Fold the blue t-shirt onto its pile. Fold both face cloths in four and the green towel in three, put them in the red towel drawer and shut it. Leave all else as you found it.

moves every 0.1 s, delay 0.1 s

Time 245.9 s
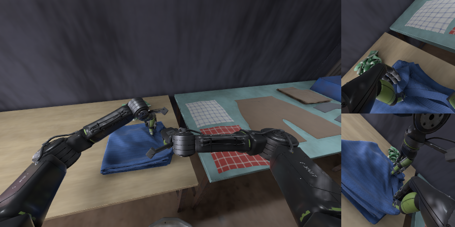C540 R496619331497599514463486592000t514536625i521550626m501550627r488547621l472549610e583579303 L474622357503599483494483402031t515476625i521430626m504430626r488430621l472428609e410586297 E500540

R499499499 L500506499
hold
L501500499i499500500
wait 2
L500499499t500493500i500505500m500505500r500505500l500505500
hold
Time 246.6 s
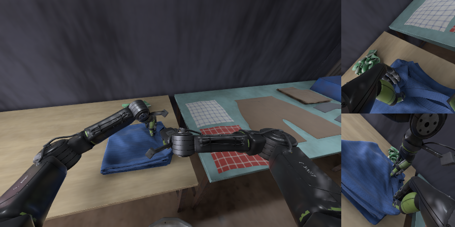C540 R496619331497599514463486592000t514536625i521550626m501550627r488547621l472549610e583579304 L474624358503598483494483402028t515475625i521431626m504431626r488431621l472429609e410587297 E500540

Lt500493500i500506500m500506500r500505500l500505500
Lt500494500i500506500m500506500r500505500l500506500
Lt500494500i500506500m500506500r500505500l500506500
Lt500494500i500506500m500506500r500505500l501506500
Lt500494500i500506500m500506500r500505500l501506500
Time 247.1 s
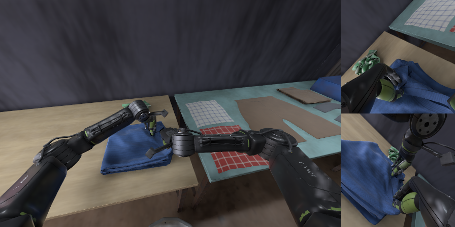C540 R496619331497599514463486592000t514536625i521550626m501550627r488547621l472549610e583579304 L474624357503598483494483402009t515465625i521441626m504441626r488439621l472438610e410587297 E500540

Lt500493499i500506499m500506499r500505500l500506500
Lt500492499i500507499m500506499r500505500l500506500
Lt500492499i500506499m500506499r500505500l500506500
Li500506499m500506499r500505500l500506500
Lt501497499i500507499m500506500r500505500l500505500
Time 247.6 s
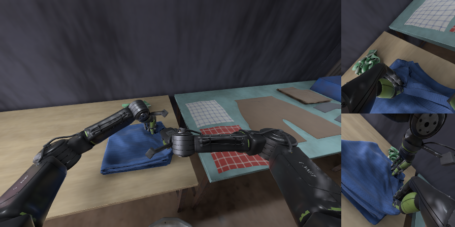C540 R496619331497599514463486592000t514536625i521550626m501550627r488547621l472549610e583579304 L474624357503598483494483402000t514461626i521446626m504446626r487446622l472447610e410587297 E500540

Lm500507499r500505500
Lt501488497m501504498r500505500
Lt502474491i499511495m501506496r500503500
Lt504462483i498517492m501509494
Lt505459480i497520490m501511493
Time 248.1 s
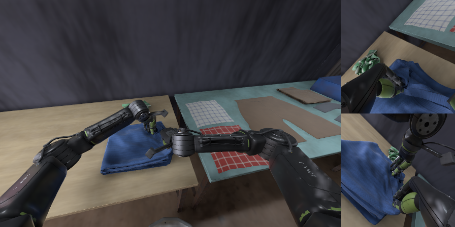C540 R496619331497599514463486592000t514536625i521550626m501550627r488547621l472549610e583579304 L474624358503598483494483402000t515461626i522448626m504448627r487453622l472451610e410587297 E500540

hold
Lm501511494
Lt504462481
hold
hold
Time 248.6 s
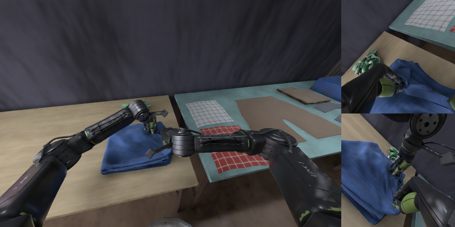C540 R496619331497599514463486592000t514536625i521550626m501550627r488547621l472549610e583579304 L474624358503598483494483402000t515458625i523447626m503448626r487453622l472451610e410587297 E500540

L501497499
L501495500
L502492500
L502489500
L504487501
